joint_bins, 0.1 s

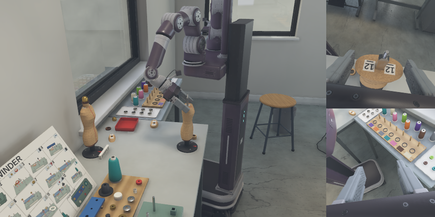R joints 70 -4 65 70 -154 -92 -153, 233 -374 343, 21 73 -65, 96 -28 -2, 60. L joints 83 18 65 62 130 -69 146, -59 532 229, -74 -21 -64, -28 96 0, 94. Torso joints 817. Base. Camera -556 1642 756, 45 -79 -41, -88 -48 -3

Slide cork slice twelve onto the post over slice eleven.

128 128 128 128 128 128 128 164 127 127 127 128 129 126 127 255 128 128 128 128
